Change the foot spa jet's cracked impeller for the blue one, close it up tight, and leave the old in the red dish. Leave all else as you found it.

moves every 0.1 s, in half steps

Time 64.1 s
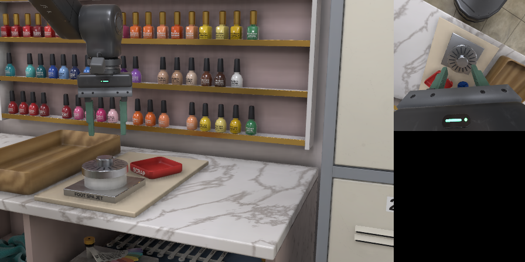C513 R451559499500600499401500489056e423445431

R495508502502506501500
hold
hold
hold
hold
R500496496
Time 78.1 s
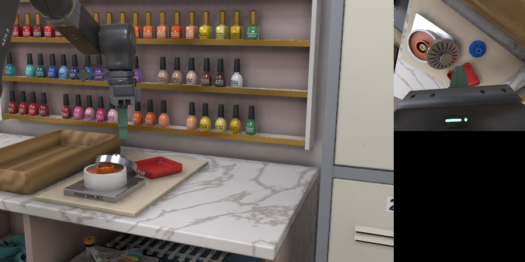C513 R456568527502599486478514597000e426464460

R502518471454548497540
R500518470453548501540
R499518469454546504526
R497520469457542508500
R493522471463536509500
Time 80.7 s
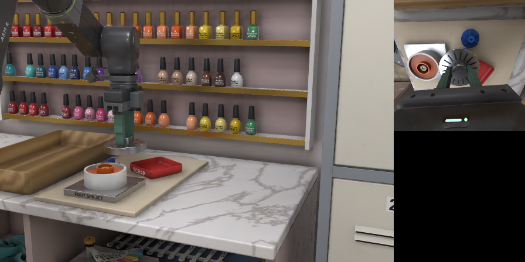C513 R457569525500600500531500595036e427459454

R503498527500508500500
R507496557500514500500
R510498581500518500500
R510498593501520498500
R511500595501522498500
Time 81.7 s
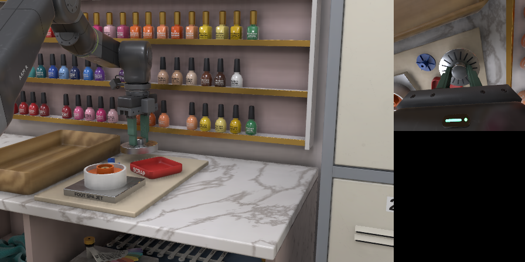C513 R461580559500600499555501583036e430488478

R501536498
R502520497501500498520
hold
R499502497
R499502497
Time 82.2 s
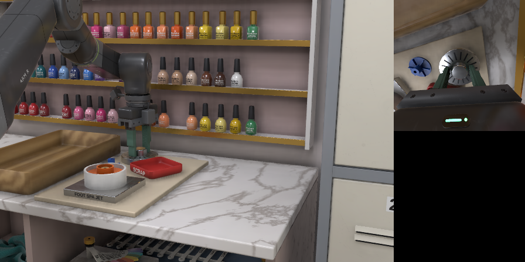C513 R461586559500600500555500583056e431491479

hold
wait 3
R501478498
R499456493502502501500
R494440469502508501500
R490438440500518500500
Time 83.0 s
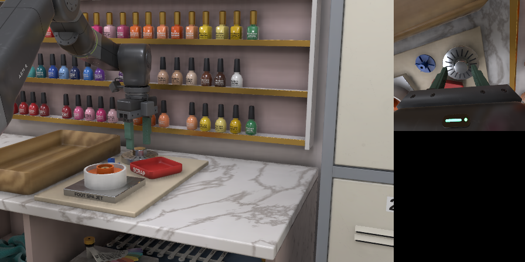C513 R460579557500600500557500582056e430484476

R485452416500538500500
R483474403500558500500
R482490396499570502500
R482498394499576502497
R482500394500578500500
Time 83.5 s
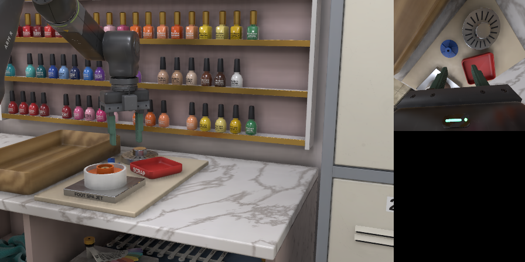C513 R456572531500600501592500540056e427463458

R481500395498576499500
R481500395497576501500
R481500398499576502500
R485500412500564500500
R488500431500548500500
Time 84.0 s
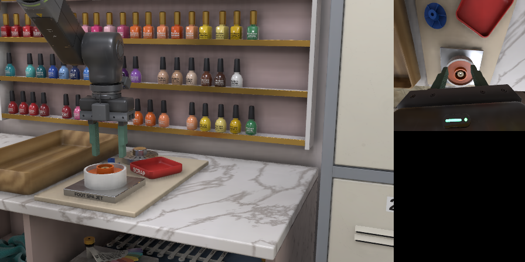C513 R450572504500600501596500472053e424450442

R494500462499528502500
hold
hold
hold
hold
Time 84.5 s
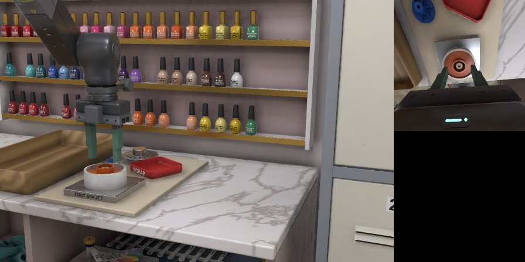C513 R450573500500600500592500461053e423449439

hold
R499524497
R499546497500500500494
R499536497
R499510497
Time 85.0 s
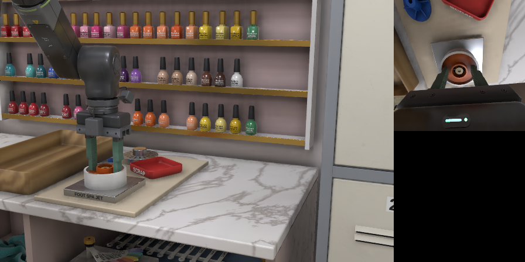C513 R450580500500600500592500461047e424451444

hold
R499498497501500498494
hold
R499498497500500500494
hold
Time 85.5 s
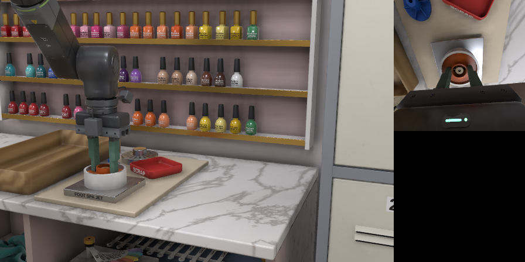C513 R449579500500600500592500461037e424451443

R501498498500500500494
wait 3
R499482497
R503466502
R521464523
R540472547
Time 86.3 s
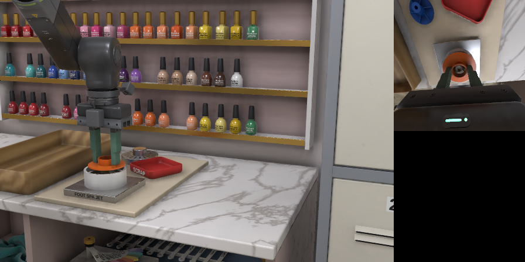C513 R451574502500600500592500461037e424450442

R553482566
R559490574
R563494576
R563496576
R561498575
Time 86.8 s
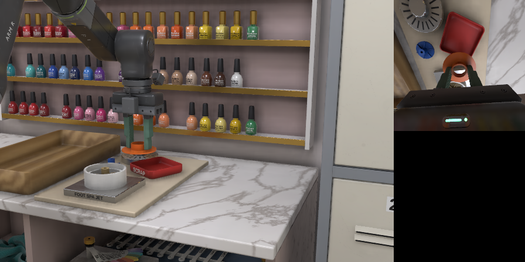C513 R467571522500600500592500461037e433460454

R561500575
R562500578
R562500578
R561504575
R559512572
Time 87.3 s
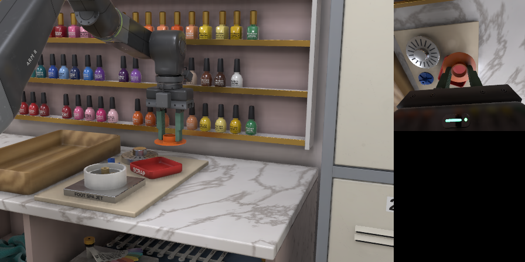C513 R485572544500600499592500461037e442479469

R547536556
R530560537
R515564518
R504554505
R499536497
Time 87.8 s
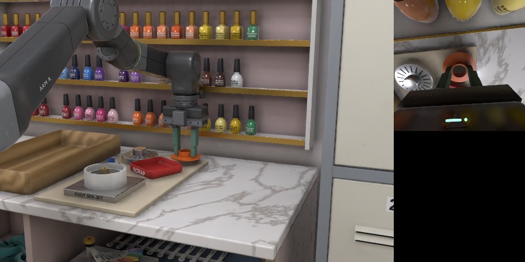C513 R492586553500600500592500461037e448496478

R499522497500500500515
hold
hold
hold
hold
hold
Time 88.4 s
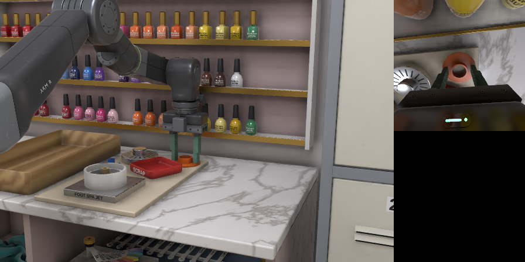C513 R492589553500600500592500461052e448497478

R499478497
R496454495
R484436480
R470434460500500500497
R455446441
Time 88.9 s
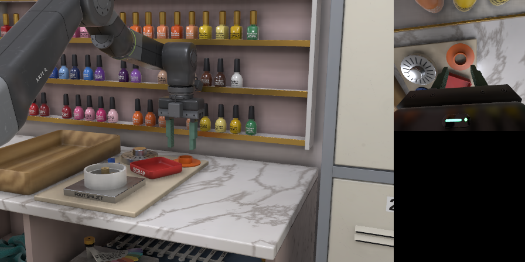C513 R489577549500600500592500461052e445486473

R444466428
R439484420
R437494419500500500494
R436500418
R436500418499500502497
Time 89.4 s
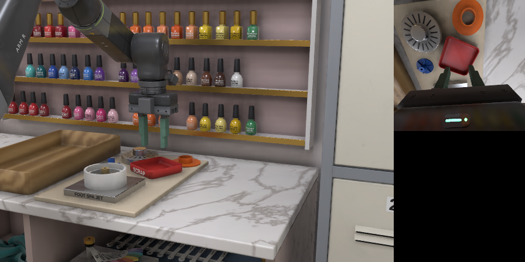C513 R472573528501600500592500461043e435465458

R437500419
R437500419500500500497
R437500417
R439500420
R450500433
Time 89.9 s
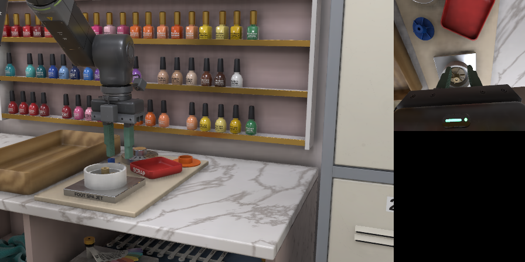C513 R455574506501600501592500461037e426452444

R462500449
R479500472
R492498489499500502497
R499498497499500502497
hold
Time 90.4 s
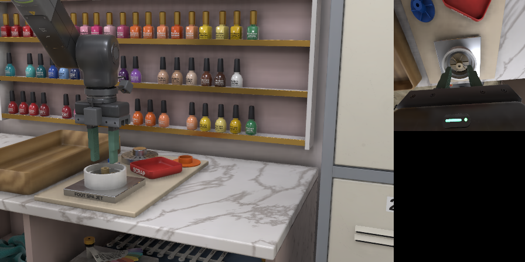C513 R449574499500600500592500461037e423449440

hold
hold
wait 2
R500514500
R500528500
R501532498
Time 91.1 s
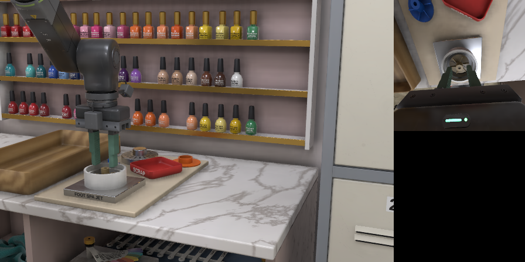C513 R449577500500600500592500461034e424450442

R499526497
R499516497
hold
hold
R501498498500500500466
hold
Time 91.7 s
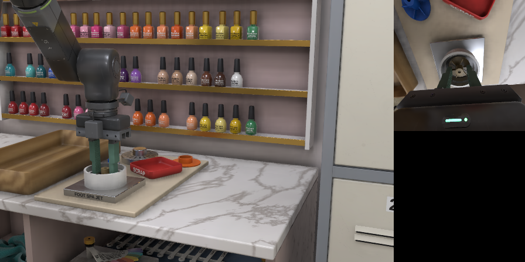C513 R449581500500600500592500461034e424452445

hold
hold
hold
hold
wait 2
R499484497
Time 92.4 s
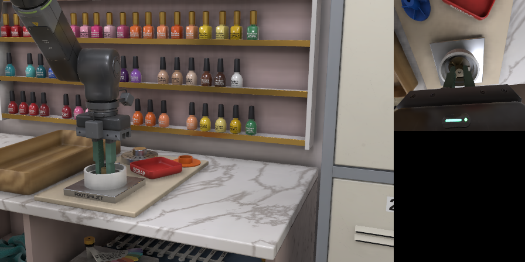C513 R450581500500600500592500461017e424452445

R499470497
R499458497
R503454502
R517458523
R535466547
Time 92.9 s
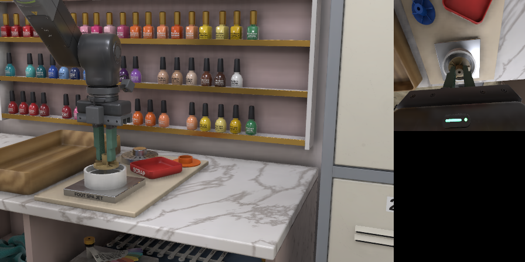C513 R451572502500600500592500461017e424449440

R550482567
R557490578
R561496580
R561502580
R557514578
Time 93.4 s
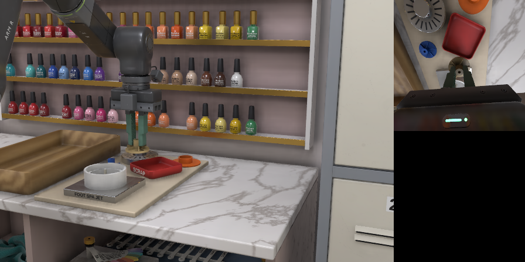C513 R466570523499600499592500461017e432460454

R551526569
R533540544
R514546517
R503530502
hold
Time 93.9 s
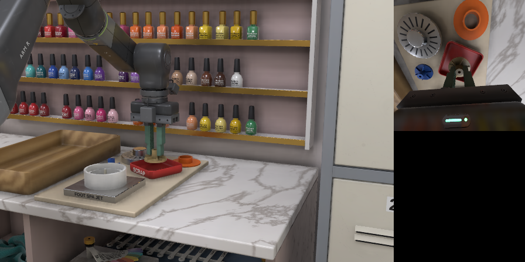C513 R474579533500600500592500461017e437471464

hold
hold
R499518497
R499536497
R498532499
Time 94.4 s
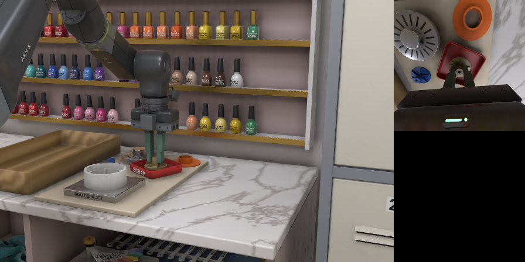C513 R474584533500600500592500461017e438473465

R500518500501500498518
hold
hold
hold
R499498497
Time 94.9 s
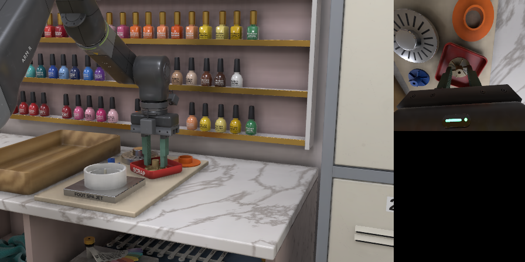C513 R474586533500600500592500461035e438474466

hold
hold
hold
R501480498
R494462499
R461458504
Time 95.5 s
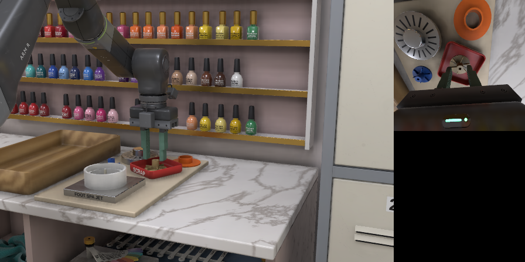C513 R473581533500600500592500461035e437472465

R424466513
R401480518
R395494515
R411506512
R435512510
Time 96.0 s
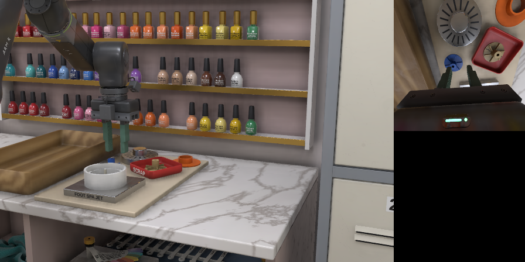C513 R448579538501600500592499461035e424469464

R466508504
hold
R501498498
hold
hold
hold
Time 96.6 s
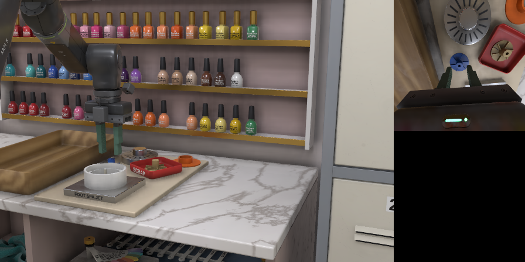C513 R445580539501600500592500461035e422469465

R501512498
R501526498
R503530499
R502526501
R500516500
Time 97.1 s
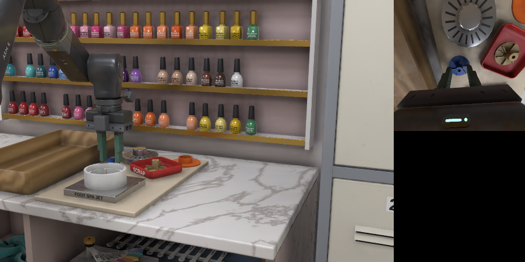C513 R445586539500600500592500461035e422472468

hold
hold
R502498497500500500465
hold
hold
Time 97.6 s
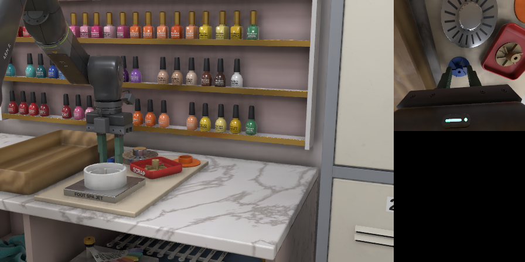C513 R445587539500600500592500461025e422473468

hold
hold
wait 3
R499494497
R500484496
R501456489
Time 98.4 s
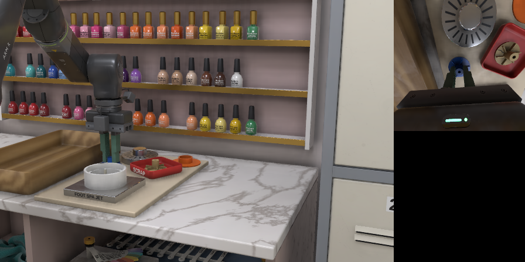C513 R445584539500600500592499461017e422472468

R504428477
R506424453
R508436429
R510462409
R511486398
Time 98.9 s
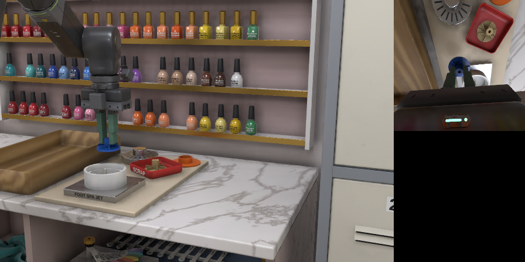C513 R447569521500600500592500461017e422457452

R511498394
R511502398
R508510415
R505516441
R503512470
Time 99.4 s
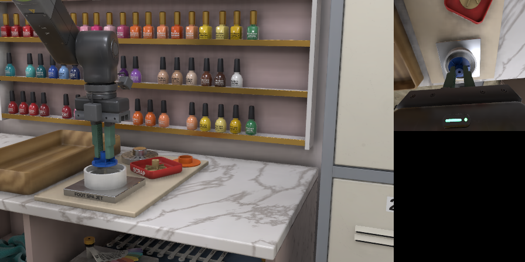C513 R449572500500600500592500461017e423449439

R501504489
hold
hold
R500504500
R500510500
R499512497
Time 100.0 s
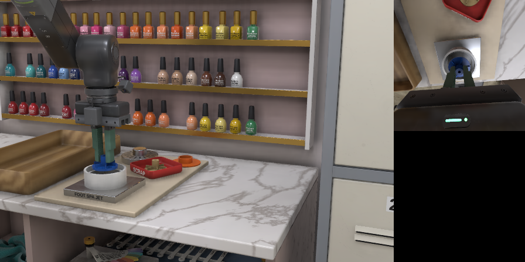C513 R449574500500600500592500461017e423449440

R499512497
R501514498
R501518498
R499524497
R499526497
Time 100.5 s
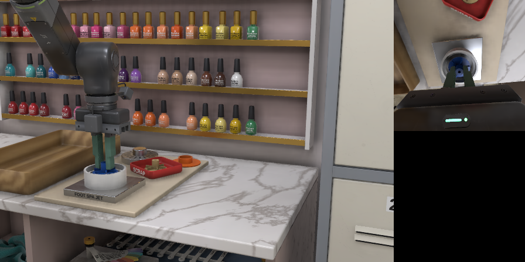C513 R449578500501600500592499461017e424451442

hold
R499510497
hold
hold
R499518497
R499528497
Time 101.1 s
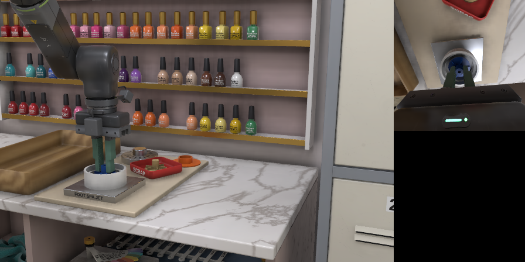C513 R449580500501600500592499461017e424452444

R499524497
hold
hold
R499506497
R499498497
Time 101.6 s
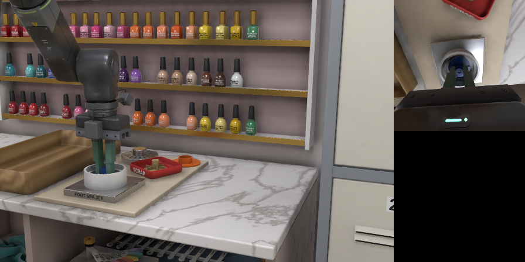C513 R449581500501600500592500461017e424452445

R499496497
hold
hold
R499496497499500502518
hold
hold
